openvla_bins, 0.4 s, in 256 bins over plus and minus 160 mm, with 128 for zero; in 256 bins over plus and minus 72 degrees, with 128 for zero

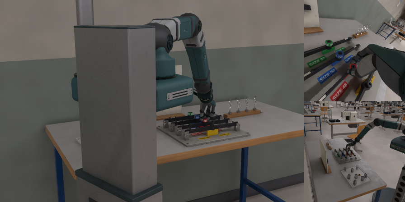R 260 86 1853, -21 88 43, 72 -16 68, 19, tips 15 30 124, 21 62 125, 4 65 125. Base. Camera 593, -1 -97 -23

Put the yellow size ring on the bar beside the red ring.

128 128 128 128 128 128 52 126 117 131 129 135 130 128 131 128 128 128 128
